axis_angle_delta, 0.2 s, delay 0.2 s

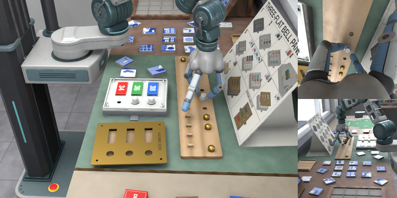R 545 -240 43, 0 1 -100, 87 -49 0, 30, tips 0 -24 158, 124 0 138, 0 24 158, -124 0 138. Base. Camera 457 -1209 725, -7 80 -59, 100 7 -3

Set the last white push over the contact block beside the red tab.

position: 0.0 0.0 -1.2; rotation: -0.56 -0.76 0.34 0.1; gripper: 3.0; index: 0.0 0.0 0.0; middle: 0.0 0.0 0.0; ring: 0.0 0.0 0.0
base: 0.0 0.0 0.0
